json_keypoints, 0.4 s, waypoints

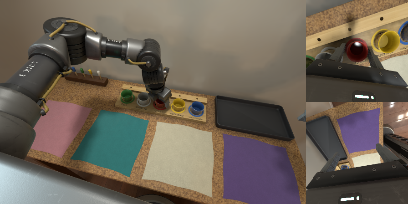R 400 -330 1093, 0 0 -100, -100 -1 0, 110. L 572 106 894, 24 -12 -96, -46 -89 0, 67. Base. Head 16 51. Camera 123 20 1446, 61 17 -78, 27 -96 0
{"right": {"points": [399.6, -329.9, 1213.0, 465.0, -329.9, 1093.2, 335.0, -330.9, 1092.7]}, "left": {"points": [544.1, 120.8, 1009.9, 552.2, 67.7, 894.1, 592.4, 144.9, 894.3]}, "base": [0.0, 0.0, 0.000], "head": [0.275, 0.889]}

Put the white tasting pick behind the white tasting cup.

{"right": {"points": [399.6, -329.5, 1213.0, 465.0, -329.6, 1093.3, 335.1, -330.6, 1092.8]}, "left": {"points": [544.8, 125.6, 1058.1, 553.2, 72.5, 942.3, 593.0, 149.9, 942.5]}}
